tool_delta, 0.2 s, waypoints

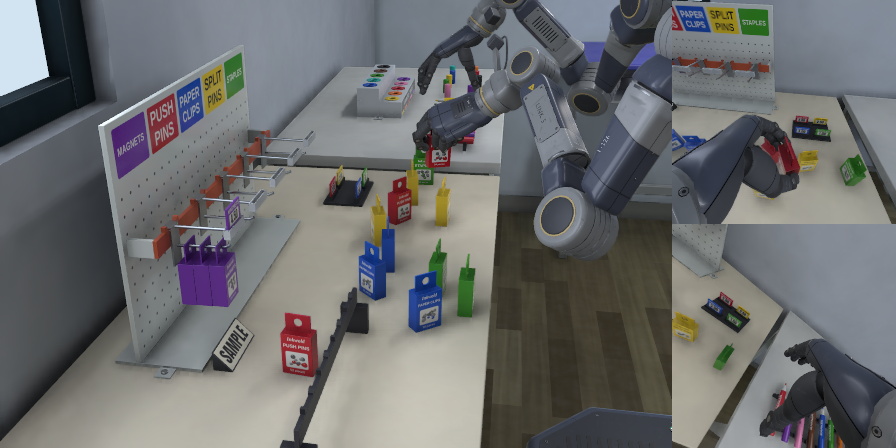R 237 406 1642, 0 100 0, -98 0 22, 96, tips 15 -12 123, 21 106 124, 4 106 125, -13 107 122, -28 104 102. L 180 439 1378, -13 79 60, 98 1 19, 39, tips 15 -18 124, 24 -72 125, 6 -72 125, -10 -40 59, -21 -40 53. Base. Camera 1388, -1 40 92, 100 3 0

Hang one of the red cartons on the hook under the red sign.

R500500500500500500500 L487459467510501488485t501492499i500505499m500503499r500499499l500499499 B500500500
